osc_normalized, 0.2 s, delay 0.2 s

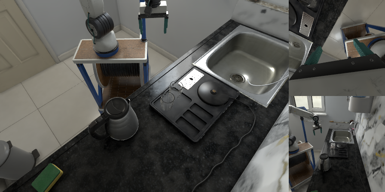R 470 301 280, 1 2 -100, 1 -100 -2, 101. Camera 1160 293 711, -58 -5 -81, -3 100 -4

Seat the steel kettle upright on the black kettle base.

[0.199, -0.181, -0.055, 0.117, -0.075, 0.064, -0.56]
